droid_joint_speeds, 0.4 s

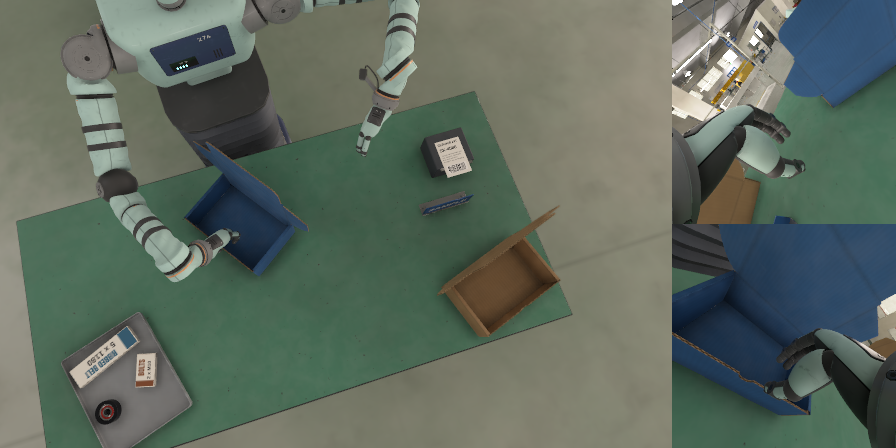R joints 59 25 -21 67 124 -127 -30, 531 -115 118, -1 0 -100, -36 93 0, 30, tips 13 18 105, 18 61 106, 3 60 105. L joints 15 88 -1 116 121 -61 -2, 446 323 242, 13 -12 -98, -69 70 -17, 36, tips 12 -14 105, 18 -64 105, 4 -63 105. Torso joints 254. Base. Camera 856 76 1259, -23 9 -97, 37 93 0

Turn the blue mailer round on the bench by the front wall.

[0.29, -0.24, 0.00, -0.85, -0.10, -0.16, -0.74, 0.63, 0.000, 0.000, 0.000, 0.000, 0.000, 0.000, 0.000, 0.000, 0.000, 0.00, 0.00, 0.00, 0.01, 0.00, 0.00, 0.01, 0.55, 0.000, 0.000, 0.000, 0.000, 0.000, 0.000, 0.000, 0.000, 0.000, 0.000, 0.000, 0.000, 0.000]
